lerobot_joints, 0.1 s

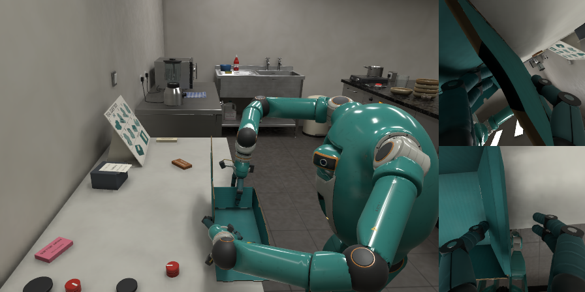R joints 90 41 -79 105 -101 81 -10, 437 -47 40, 12 0 -99, 6 -100 1, 74, tips 0 -48 146, 12 43 146, -12 43 147. L joints 42 59 -40 83 -42 60 -33, 488 173 45, 9 -93 -35, 83 -12 54, 66, tips 0 42 146, 12 -41 147, -12 -41 146. Torso joints 477. Base. Camera 469 1003 636, 3 -93 -36, -100 -4 2
{"right_j1.pos": 90.5, "right_j2.pos": 41.2, "right_j3.pos": -79.2, "right_j4.pos": 104.9, "right_j5.pos": -100.5, "right_j6.pos": 81.4, "right_j7.pos": -10.2, "right_grip.pos": 58, "right_thumb_x.pos": 0.0, "right_thumb_y.pos": -47.8, "right_thumb_z.pos": 145.7, "right_index_x.pos": 11.5, "right_index_y.pos": 42.9, "right_index_z.pos": 146.5, "right_middle_x.pos": -11.5, "right_middle_y.pos": 43.1, "right_middle_z.pos": 146.8, "left_j1.pos": 42.2, "left_j2.pos": 59.4, "left_j3.pos": -39.6, "left_j4.pos": 82.5, "left_j5.pos": -41.9, "left_j6.pos": 59.9, "left_j7.pos": -32.9, "left_grip.pos": 52, "left_thumb_x.pos": 0.0, "left_thumb_y.pos": 42.1, "left_thumb_z.pos": 145.8, "left_index_x.pos": 11.5, "left_index_y.pos": -41.0, "left_index_z.pos": 146.8, "left_middle_x.pos": -11.5, "left_middle_y.pos": -41.1, "left_middle_z.pos": 146.5, "t1.pos": 476.6, "forward.pos": 0.0, "left.pos": 0.0, "turn_left.pos": 0.0}

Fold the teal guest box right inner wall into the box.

{"right_j1.pos": 90.8, "right_j2.pos": 40.6, "right_j3.pos": -79.2, "right_j4.pos": 104.5, "right_j5.pos": -100.6, "right_j6.pos": 81.7, "right_j7.pos": -9.9, "right_grip.pos": 55, "right_thumb_x.pos": 0.0, "right_thumb_y.pos": -47.6, "right_thumb_z.pos": 145.8, "right_index_x.pos": 11.5, "right_index_y.pos": 37.9, "right_index_z.pos": 146.5, "right_middle_x.pos": -11.5, "right_middle_y.pos": 38.1, "right_middle_z.pos": 146.8, "left_j1.pos": 41.2, "left_j2.pos": 58.7, "left_j3.pos": -39.8, "left_j4.pos": 82.1, "left_j5.pos": -42.8, "left_j6.pos": 59.4, "left_j7.pos": -34.7, "left_grip.pos": 61, "left_thumb_x.pos": 0.0, "left_thumb_y.pos": 40.1, "left_thumb_z.pos": 145.3, "left_index_x.pos": 11.5, "left_index_y.pos": -66.1, "left_index_z.pos": 144.7, "left_middle_x.pos": -11.5, "left_middle_y.pos": -40.7, "left_middle_z.pos": 146.5, "t1.pos": 475.5, "forward.pos": -0.1, "left.pos": 0.0, "turn_left.pos": 0.0}
